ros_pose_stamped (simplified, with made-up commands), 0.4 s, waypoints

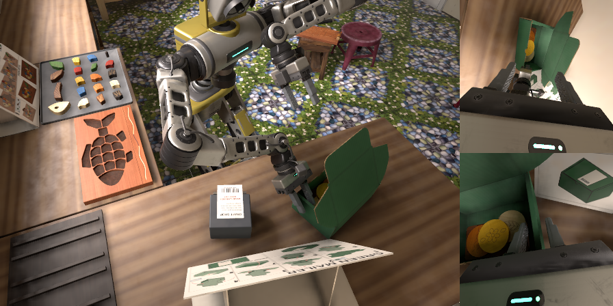R 540 -162 63, 71 -6 -70, -8 -100 0, 34. L 379 -9 269, 69 -5 -72, 72 -5 69, 76. Base. Camera 703 -662 867, -44 46 -77, 72 70 0
right_pose: {position: {x: 0.5403, y: -0.1618, z: 0.0635}, orientation: {x: 0.920, y: -0.039, z: 0.389, w: 0.015}}
right_gripper: {position: 0.0345}
left_pose: {position: {x: 0.3792, y: -0.0089, z: 0.2690}, orientation: {x: 0.678, y: 0.632, z: 0.255, w: 0.273}}
left_gripper: {position: 0.0762}
base: {forward: 0.0000, left: 0.0000, turn_left: 0.000}

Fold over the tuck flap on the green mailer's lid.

right_pose: {position: {x: 0.5399, y: -0.1615, z: 0.0636}, orientation: {x: 0.920, y: -0.037, z: 0.390, w: 0.019}}
right_gripper: {position: 0.0004}
left_pose: {position: {x: 0.3794, y: -0.0090, z: 0.2694}, orientation: {x: 0.678, y: 0.632, z: 0.255, w: 0.274}}
